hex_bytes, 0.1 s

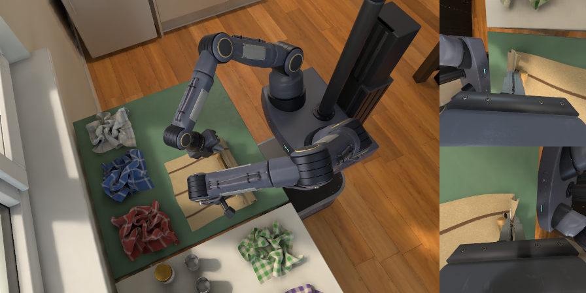R -33 1011 539, 55 80 24, 74 -60 32, 6. L 40 1012 375, 54 80 25, -73 60 -33, 2. Base. Camera 1867, -3 88 48, 100 3 0

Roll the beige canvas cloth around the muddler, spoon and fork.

8007BC7E87757FF803F367FC8447E58828087F7FFF800800800
